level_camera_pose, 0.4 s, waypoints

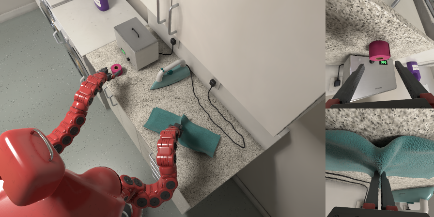R 103 1246 554, 29 76 58, -89 0 45, 5. L -314 1205 922, 23 56 79, -96 0 28, 80. Camera 1290, 0 88 47, 100 0 0
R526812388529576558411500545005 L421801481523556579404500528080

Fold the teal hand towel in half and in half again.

R526813388529577557411500546000
